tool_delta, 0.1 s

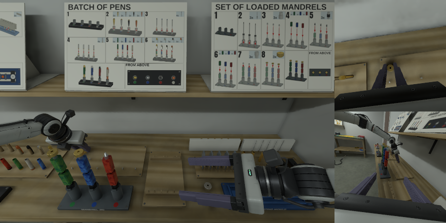R 60 367 259, -89 34 29, 31 0 95, 100. L -395 519 512, 1 89 45, 100 0 -1, 24. Base. Head 4 31. Camera 1367, 0 52 86, 100 0 0

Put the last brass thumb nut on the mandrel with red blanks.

R500500500 L502500494500500500490
